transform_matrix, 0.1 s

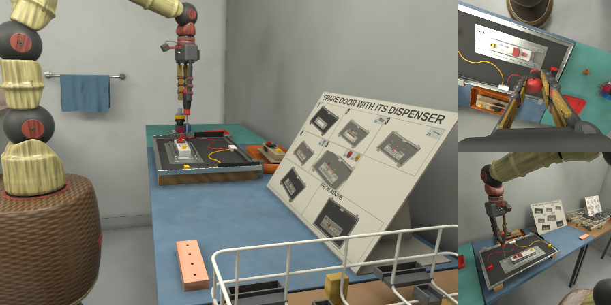R 490 245 188, 0 0 -100, -40 92 0, 30. Camera 431 -1037 301, 17 95 -25, 99 -17 2
matrix: -0.917 -0.398 0.000 0.490 -0.398 0.917 0.001 0.245 0.000 0.001 -1.000 0.188; gripper: 0.030

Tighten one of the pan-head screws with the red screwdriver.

matrix: -0.596 -0.803 -0.002 0.490 -0.803 0.596 0.000 0.244 0.001 0.001 -1.000 0.188; gripper: 0.000
